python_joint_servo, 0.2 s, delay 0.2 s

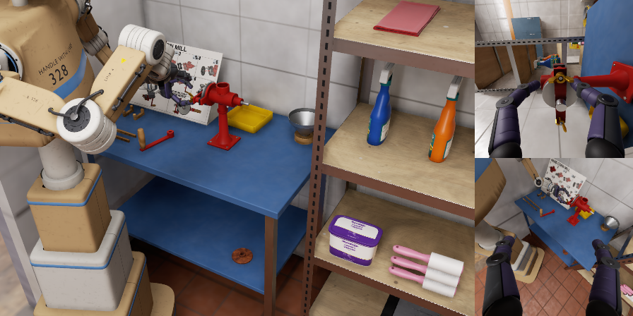R joints 78 26 -48 97 -84 21 147, 355 -29 505, -18 76 -63, 96 28 7, 126, tips 0 -74 146, 0 74 147. L joints -17 46 -29 54 40 61 66, 329 466 212, 90 -44 -1, 0 1 -100, 50, tips 0 36 146, 0 -31 146. Torso joints 713. Base. Camera 669 -1215 1104, -8 82 -57, 100 8 -2
right.servo_j([1.361, 0.454, -0.838, 1.701, -1.461, 0.370, 2.569])
right.gripper.move(0.126)
right.move_thumb(0.000, -0.074, 0.146)
right.move_index(0.000, 0.074, 0.147)
left.servo_j([-0.291, 0.808, -0.508, 0.945, 0.702, 1.069, 1.146])
left.gripper.move(0.050)
left.move_thumb(0.000, 0.036, 0.146)
left.move_index(0.000, -0.031, 0.146)
torso.move(0.713)
base.move(0.000, 0.000, 0.000)

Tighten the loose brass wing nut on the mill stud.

right.servo_j([1.361, 0.454, -0.838, 1.703, -1.460, 0.369, 2.571])
left.servo_j([-0.401, 0.967, -0.450, 1.144, 0.737, 0.953, 1.222])
left.gripper.move(0.126)
left.move_thumb(0.000, 0.076, 0.146)
left.move_index(0.000, -0.073, 0.147)
